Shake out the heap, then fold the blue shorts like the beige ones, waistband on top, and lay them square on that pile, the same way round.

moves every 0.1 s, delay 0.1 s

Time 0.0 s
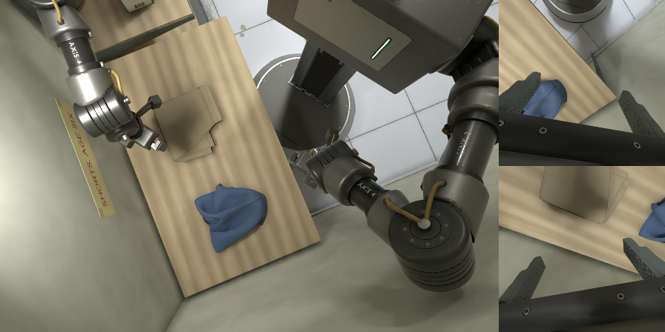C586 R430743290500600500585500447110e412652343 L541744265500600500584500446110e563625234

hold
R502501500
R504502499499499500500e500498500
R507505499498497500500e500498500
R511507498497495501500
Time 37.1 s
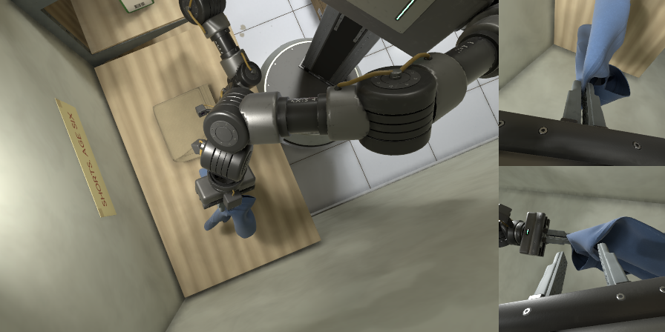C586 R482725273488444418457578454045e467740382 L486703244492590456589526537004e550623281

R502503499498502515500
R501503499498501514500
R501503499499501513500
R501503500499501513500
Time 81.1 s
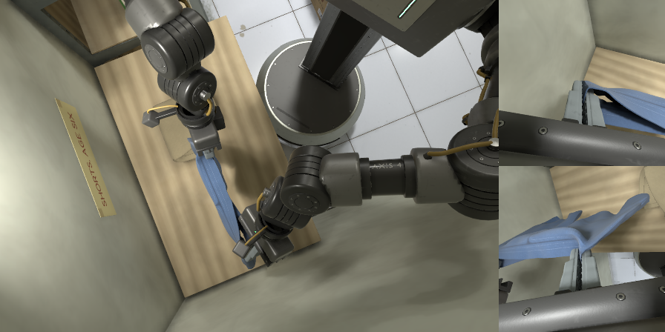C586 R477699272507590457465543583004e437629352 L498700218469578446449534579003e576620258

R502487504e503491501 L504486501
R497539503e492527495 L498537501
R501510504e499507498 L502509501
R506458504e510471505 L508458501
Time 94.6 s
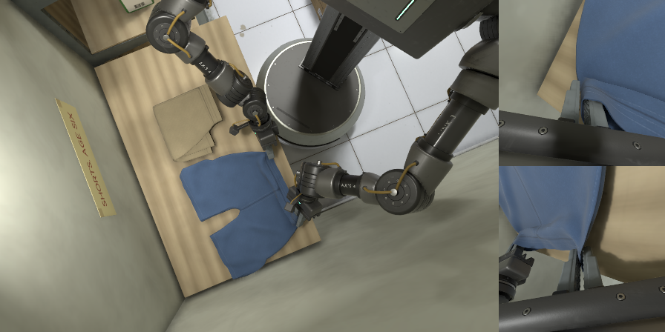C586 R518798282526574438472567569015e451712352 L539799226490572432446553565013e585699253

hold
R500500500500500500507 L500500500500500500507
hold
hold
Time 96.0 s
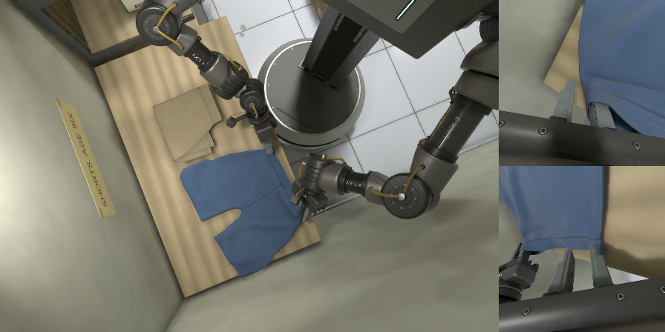C586 R515791288526574438472567569022e445708357 L543794233489572432446553565020e589699251

R493490505501499501500 L497490509502500499500
R489490502502498502505e490483497 L494489509503500498505
R484489500504497502500 L492489510505501497500
R480489498505495502503 L491488510507502496500
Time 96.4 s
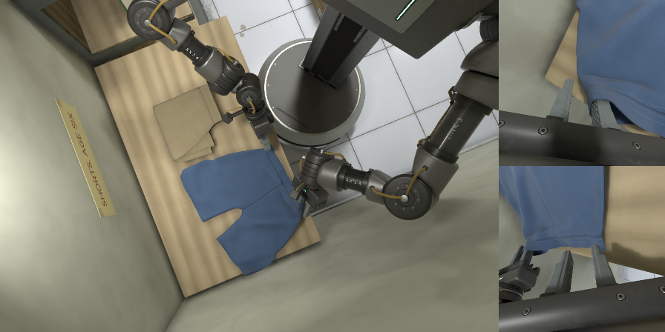C586 R512787289526576440469565569027e440702356 L541790238490575435447552567025e588698251

R476489496506494503500 L490488511509502495500
R472489496507494504503 L489487512510503494505e488484498
R469489495508493505500 L489488512511503494500e485478498
R467490494508492505500 L489489513511502494500e483476499
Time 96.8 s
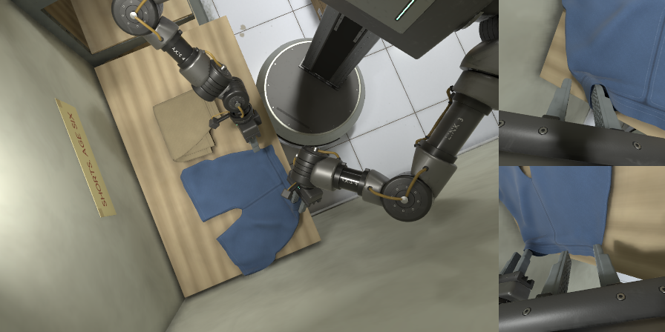C586 R500782288526582450460557572033e436690353 L537784242494584446453546576030e583692250

R468491493509492505500 L490490513510502494500e482477501
R469493493509492505505 L490492513510502495505e483479502
R469493492508492505500 L491494514509502495500e484481503
R471495493508493505500 L492497514508502496500e487487504
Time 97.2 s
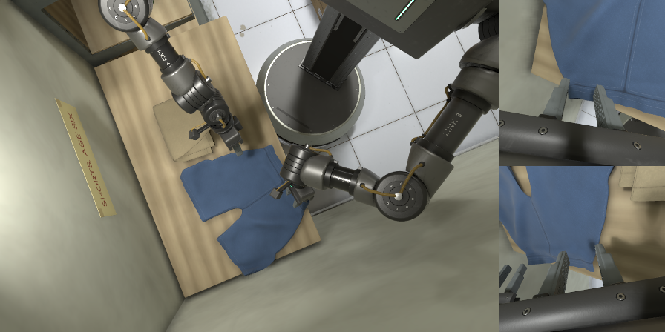C586 R486779285525590463447544572038e435679349 L532780248499591459459537583035e575683251

R474496493507494505500 L492498515508501498500e492493503
R477498493506494504503 L492499516508500500500
R478500493506494505500 L492499517507499501500
R478500492505494506500 L491500519507499501503
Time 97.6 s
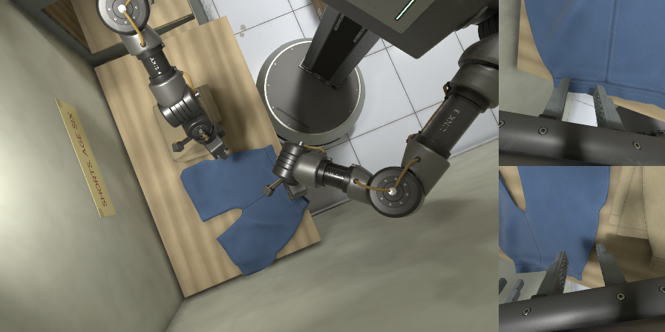C586 R475777282522594475438533571041e438674343 L529780255501595470461528588035e573681252

R478501493505494506500 L491500520508500500500
R477501492505494506500 L491499522508500500504
R477502492505494506500 L491499521507499500500
R477502492505494506500 L491500520507499500500
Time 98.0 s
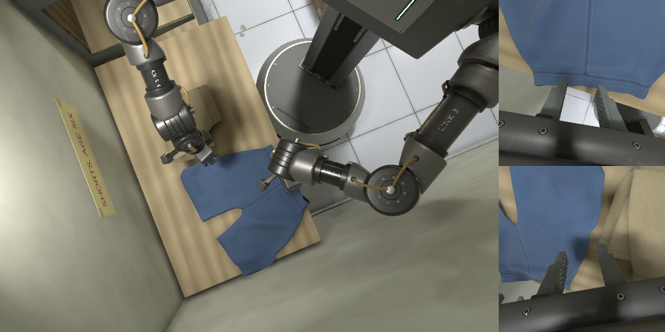C586 R465778278515597484429522567041e443671337 L525779264501598481460518590039e571682254

R478501492505493506500 L491500520507500501500
R479501492505494506503e516504485 L491499520507500501503
R480501492505495505500e517507486 L492499519506500500500
R481501493504495505500e516509487 L492500518505500500500
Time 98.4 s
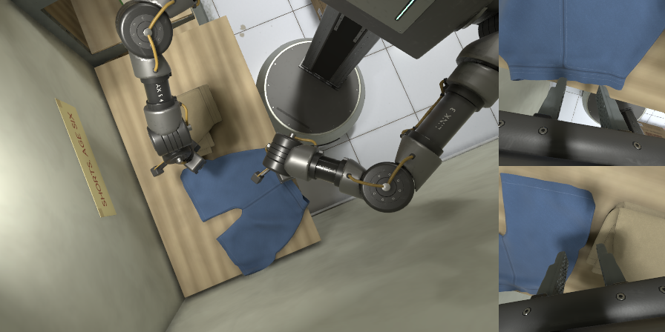C586 R456778275508599492422511561043e450673330 L521779272500600491459509591042e569683256

R483501494504495505500e517511488 L493500516505499500500
R486501495503496504500 L494499514504499500500
R488501496503496504500 L495499511503500500500
R491501497502497503500 L497500508503500500503
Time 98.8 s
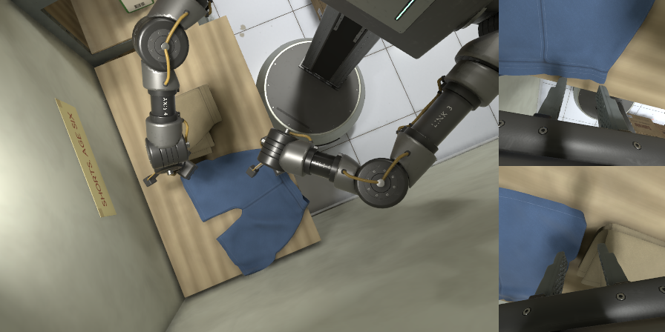C586 R449779272503600498417504556044e457676325 L518779279500600497459503591042e567684258

R495500497501498502500 L498500506
R497500498 L499500503
hold
R499500500
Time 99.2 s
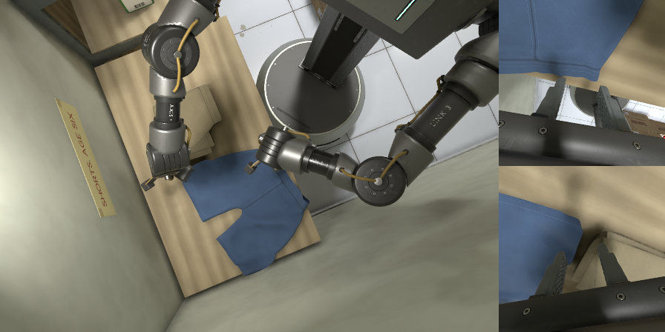C586 R447779271501600500416501554044e459677324 L517779281500600499458501591045e566685258

hold
hold
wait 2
R499500502 L500500502 B500500501
R499500504 L500500503 B502500503
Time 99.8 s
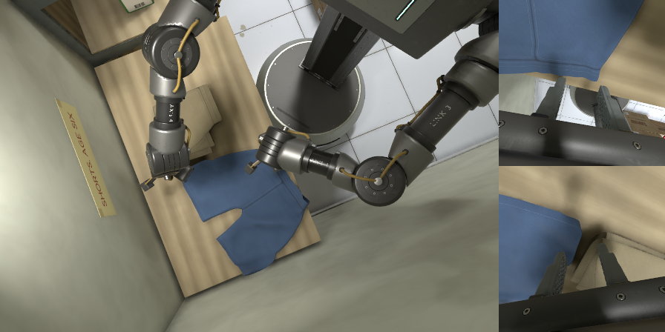C586 R447779271500600500416501554044e459677324 L517779281500600499458501591045e566685258

R500499506500501500500 L500499505501501500500 B504500506
R500500508 L500500506 B505500509
R500500511501501500500 L500500508500501500500 B507500512
R499500515501502500500 L499500511500502500500 B509500515
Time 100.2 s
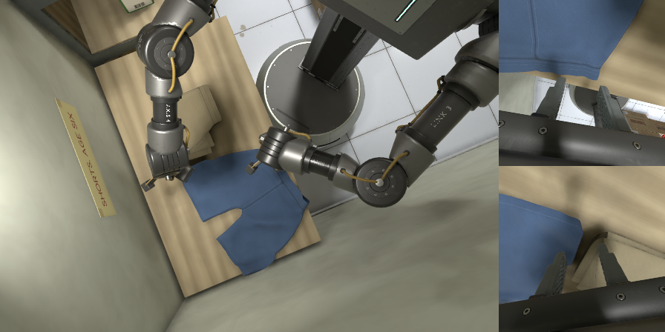C586 R447779270500600500415500553044e455675322 L518779280500600500458500591045e567685257

R498500518500502500500 L498500513500502500500 B510500517
R496500522500502500500 L497500515500503500500 B511500519
R494500525500503500500 L495500517500503500500 B513500521
R493500526500504500500 L494500519500503500500 B513500522
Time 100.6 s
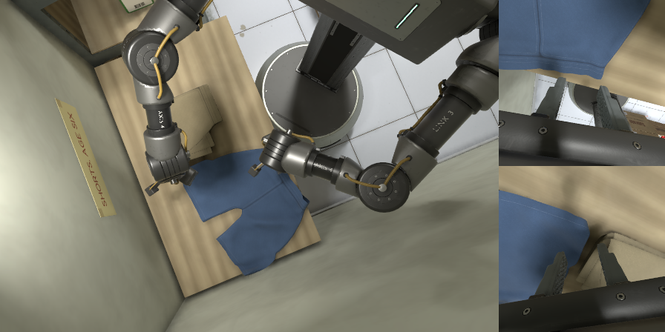C586 R449779268500600500414500551044e446673318 L520779279500600500456500590045e569686255

R492500527500504500500 L494500519500504500500 B513500522
R492499530500504499500 L494500520500504500500 B514500523
R492499531500504499500 L493500521500504500500 B514500523
R491500530500504500500 L492500520500504500500 B513500522
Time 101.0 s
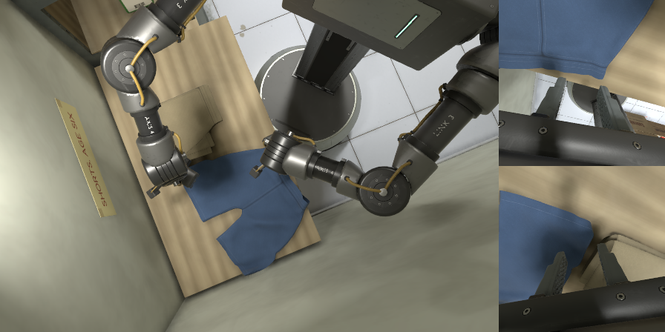C586 R450779266500600500414501551044e437671313 L520779279500600500455500589045e569687253

R490501530500504500500 L492500519500504500500 B513500521
R490500530501504500500 L492500519500504500500 B512500520
R491500528501504500500 L492500517500504500500 B511500518
R492500524500504500500 L493499515500504500500 B509500515
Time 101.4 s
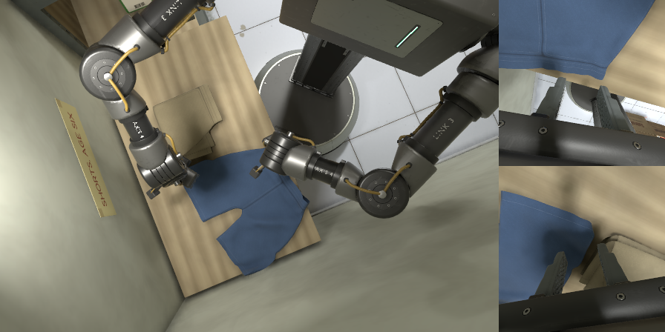C586 R450779266500600500414500550044e429670310 L520779279500600500455500589045e568688253

R491500522500504500500 L493499514500504500500 B508500513
R492499520500503500500 L493500512500503500500 B507500511
R493499516500502500500 L494500509500502500500 B505500507
R495500511500502500500 L495500506500502501500 B502500504
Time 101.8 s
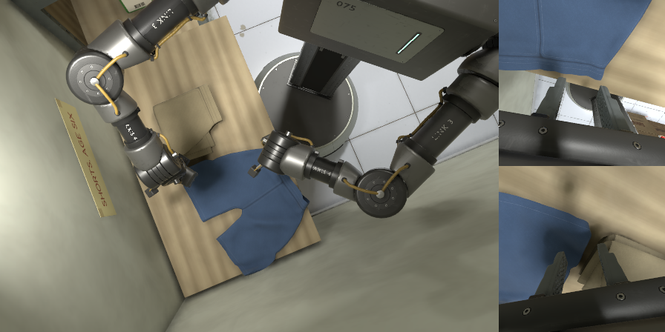C586 R449779268500600500414500552044e425670309 L519779279500600500456501590045e567688253

R495500509500502500500 L496500505500502501500
R497500507 L497499504500502500500
R497500505500501500500 L497499503
hold
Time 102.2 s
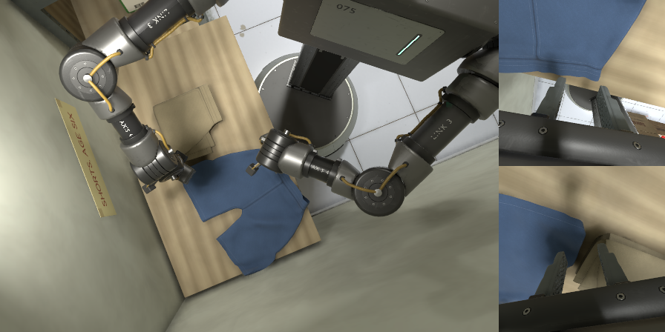C586 R447779270500600499415500553044e423670311 L517779280500600500458500591045e566688254

R499500501
hold
hold
R501504499500499499500 L500504503499499500500
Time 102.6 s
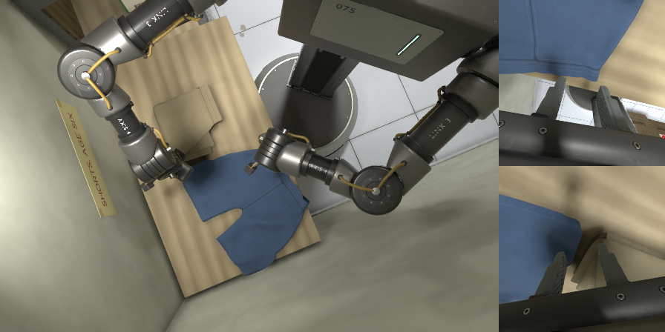C586 R446779271500600500416500553044e422670312 L517779280500600500458500591045e566688254

R501509498499498499500 L499509505499498499500
R501515496499498498500 L499515508498497499500
R501520494498497497500 L499520510497496499497
R501523494498496497500 L498523512496496498500
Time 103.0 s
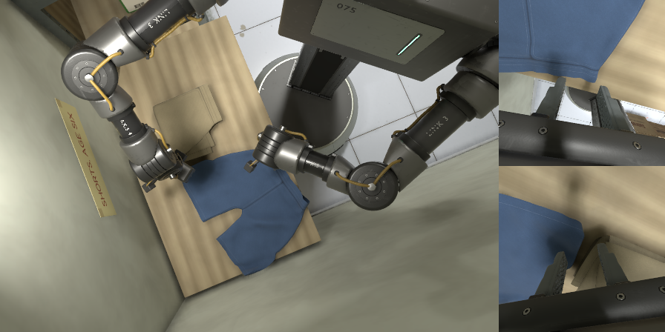C586 R447784269503600499414503551044e424674311 L516784283501600497455503589045e563692259

R502524494498496497500 L498524512496496498500
R502523495498497497500 L499522510497497499500
R501519497 L500514505
R501511498 L500505501500499500500
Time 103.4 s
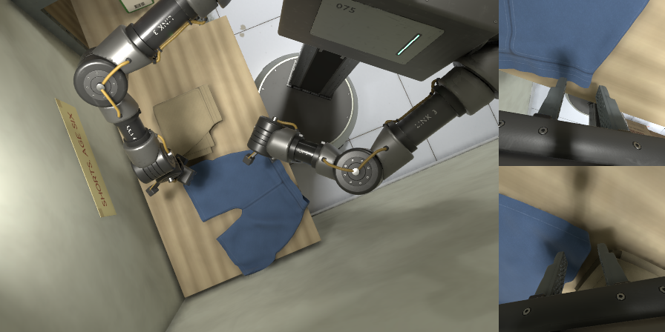C586 R447794267507600496412508547044e426681310 L516794288504600493451508587042e560698266

L501501499500499500500
hold
hold
L499500501499500503500
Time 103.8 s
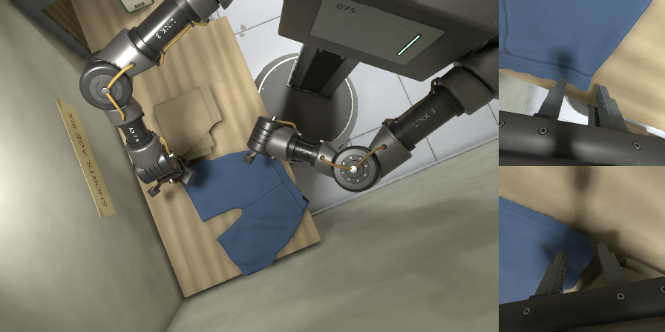C586 R448796267507600496412508547044e426682310 L516794287504600493450508586042e560698266

L498501500497501506500
R500499500500499499500 L499501499495501509500
L498501500495501510500
L498502501496500510500
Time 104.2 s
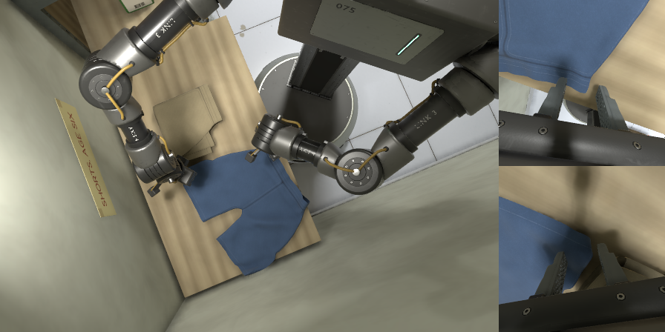C586 R448796267508600496412509546044e426682310 L515795287494599488450508586042e563699263

R500500500 L498503501496500508500e511509496
R499503500 L499505500e509512499
R500507500 L500507500e507512502
R500510500 L500510500e506512503
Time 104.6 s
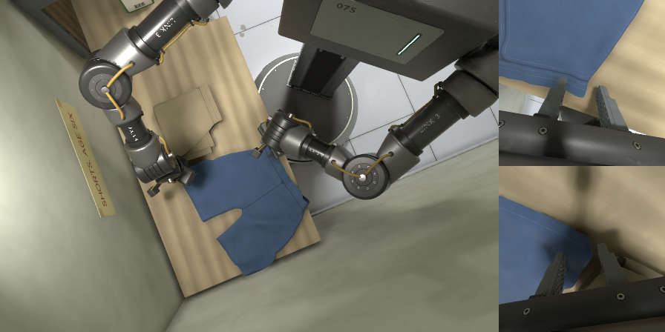C586 R447797267508600496412509546044e427683310 L514797288485598483450507586042e567704262

R500512500 L500512500e506512504
R500511500 L501511499e506512504
R500508500 L501507500e506509502
Le503506502
